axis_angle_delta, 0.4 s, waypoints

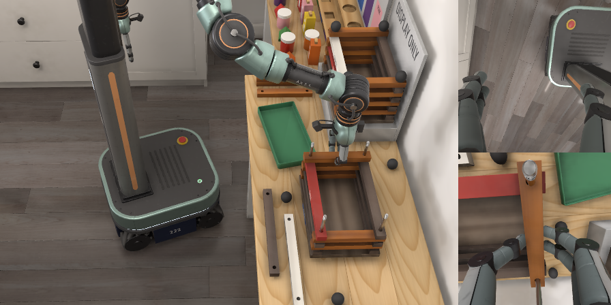R 383 -646 922, 0 2 -100, 34 94 2, 18, tips 0 -18 145, 12 17 147, -12 17 146. L 0 300 677, 0 0 -100, 0 -100 0, 126, tips 0 75 145, 12 -74 147, -12 -74 147. Base. Camera -223 -1403 2044, 23 60 -77, 94 -35 1

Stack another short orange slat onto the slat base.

right position: 0.1 0.0 0.1; rotation: -0.99 0.02 -0.12 0.1; gripper: 2.5; thumb: 0.0 -0.4 0.1; index: 0.0 0.4 0.0; middle: 0.0 0.4 0.0
left position: 0.0 0.0 0.0
base: 0.0 0.0 0.0
